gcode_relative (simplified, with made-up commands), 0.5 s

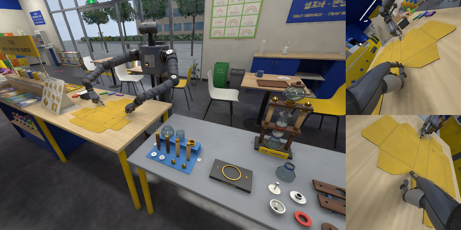R 587 -347 786, -4 -24 -97, 16 96 -24, 0, tips 38 83 86, 27 146 94, 5 40 64, -10 37 59, -22 37 55. L 597 103 777, 3 -18 -98, -17 97 -18, 0, tips 33 -78 95, 29 -111 121, 5 -40 64, -10 -38 58, -22 -37 55. Base. Camera 1359 948 1394, -75 -42 -51, -47 88 -4

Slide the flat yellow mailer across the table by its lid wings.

T1 G91 G1 X-50.1 Y18.4 Z-0.9
T1 M100 (index) 1.4 -2.9 3.4
T2 G91 G1 X-50.4 Y16.9 Z0.0
